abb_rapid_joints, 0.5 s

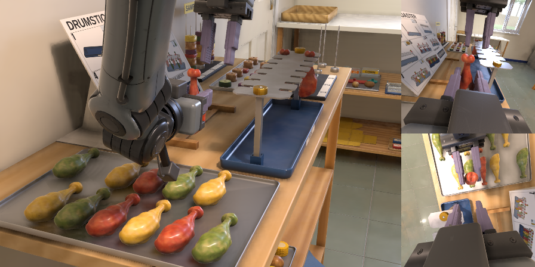R joints 64 19 -104 112 -55 -28 75, 271 46 217, -4 34 -94, 99 10 0, 33. L joints 16 49 -78 81 -6 54 16, 278 117 162, 10 -99 -4, -99 -10 -6, 31. Torso joints 713. Base. Camera -89 808 397, 43 -83 -36, -89 -46 0
T_ROB_R: MoveAbsJ [64.0,19.2,-104.4,111.5,-54.9,-27.7,75.0], vmax, fine, tool0;
T_ROB_R: g_MoveTo 32.7;
T_ROB_L: MoveAbsJ [15.6,49.3,-78.5,81.0,-5.6,54.2,16.0], vmax, fine, tool0;
T_ROB_L: g_MoveTo 31.1;
Set_torso [712.6];
Set_base [0.0,0.0,0.0];

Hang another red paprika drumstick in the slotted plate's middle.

T_ROB_R: MoveAbsJ [63.2,11.2,-103.0,105.3,-56.9,-27.5,77.6], vmax, fine, tool0;
T_ROB_L: MoveAbsJ [13.8,45.7,-77.6,79.0,-4.2,58.2,15.8], vmax, fine, tool0;
T_ROB_L: g_MoveTo 27.7;
Set_base [-0.1,-0.2,0.0];
